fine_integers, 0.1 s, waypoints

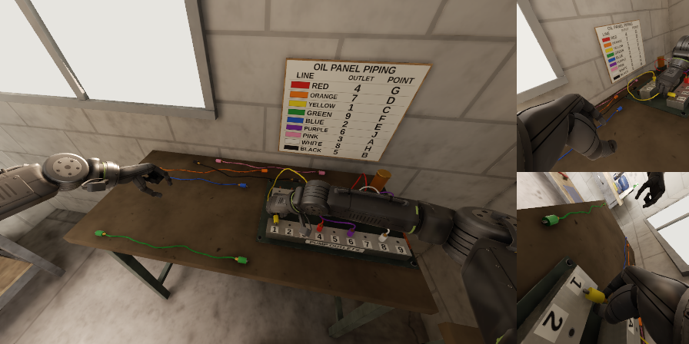R 505 -59 44, 27 -7 -96, 32 95 2, 0, tips 13 33 103, 14 43 104, 6 37 57, -9 34 50, -18 34 46. L 504 273 177, -1 -47 -88, -86 46 -23, 17, tips 13 -19 105, 13 -60 105, 5 -36 62, -8 -34 55, -18 -33 50. Base. Head 0 42. Camera 137 1 572, 74 0 -67, 0 -100 0
50505,-5885,4372,4670,28221,-309,0,1292,3279,10339,1406,4327,10445,567,3725,5679,-852,3450,5040,-1815,3379,4588,50378,27309,17663,13847,-24631,6053,1670,1270,-1894,10452,1259,-6008,10518,522,-3641,6197,-842,-3390,5527,-1817,-3289,5004,0,0,0,9,7331

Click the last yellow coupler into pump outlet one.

50472,-5956,4453,4657,28189,-315,0,1299,3438,10272,1395,4232,10441,566,3724,5688,-861,3444,5036,-1778,3382,4603,50388,27322,17647,13844,-24628,6062,1666,1219,-1880,10481,1242,-5987,10517,514,-3698,6132,-847,-3415,5456,-1802,-3296,5007,3,-47,3,-47,7354
